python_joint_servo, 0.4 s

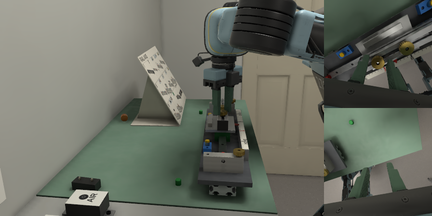R joints 119 79 -73 124 -77 108 54, 370 -380 1067, 0 0 -100, -13 -99 0, 36. L joints 132 28 -100 114 -77 82 42, 412 80 1003, 0 0 -100, -68 -74 0, 36. Torso joints 426. Base. Camera 428 964 1268, 17 -94 -28, -98 -17 -3
right.servo_j([2.085, 1.375, -1.272, 2.157, -1.339, 1.877, 0.948])
right.gripper.move(0.036)
left.servo_j([2.299, 0.484, -1.742, 1.997, -1.340, 1.439, 0.730])
left.gripper.move(0.036)
torso.move(0.426)
base.move(0.000, 0.000, 0.000)

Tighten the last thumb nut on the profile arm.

right.servo_j([2.091, 1.375, -1.268, 2.157, -1.335, 1.882, 0.949])
left.servo_j([2.372, 0.473, -1.812, 2.002, -1.298, 1.378, 1.610])
torso.move(0.424)
